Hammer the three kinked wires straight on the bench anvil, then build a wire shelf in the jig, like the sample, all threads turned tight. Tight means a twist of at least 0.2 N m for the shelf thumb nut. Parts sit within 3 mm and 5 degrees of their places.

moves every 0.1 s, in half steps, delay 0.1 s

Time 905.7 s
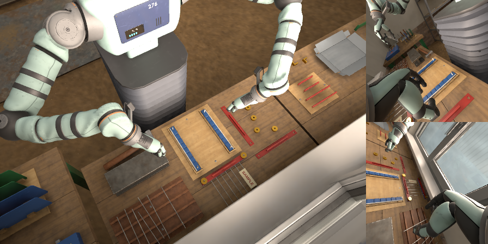C565 R476688313499600500592500460029t512511605i512568606m505537562e379655320 L553714368497598520588493548019t514483591i514439592m505464562e584639431

B500517500
L482492492501500499500
hold
L496496498
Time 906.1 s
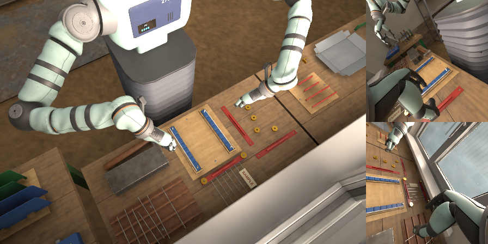C565 R480689315500600500592500460029t512511605i512568606m505537562e385654326 L556714370497598521588492548019t514483591i514439592m505464562e592639435

hold
hold
hold
hold
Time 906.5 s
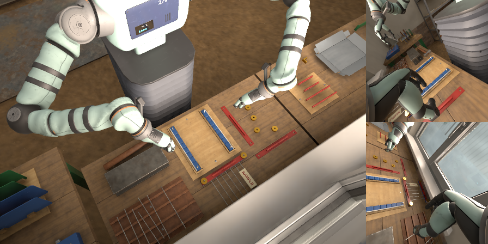C565 R481688316500600500592500460029t512511605i512568606m505537562e386654325 L558714371497598520588493548019t514483591i514439592m505464562e592639435

hold
hold
hold
R500504503e500492494 L500506503e500536508
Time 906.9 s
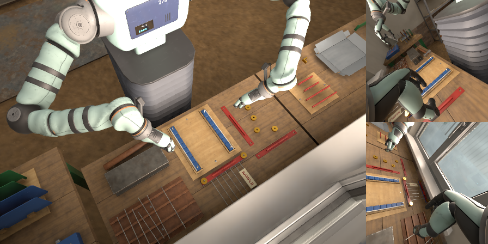C565 R480688316500600500592500460029t512511605i512568606m505537562e386654326 L557714370497598520588493548019t514483591i514439592m505464562e592639435

R501518501e499484487 L500518503e499580520
R501524501e499488484 L501526501e498596521
R500518503e499492487 L501520501e496580514
R499504501e500486492 L499504501e495550510
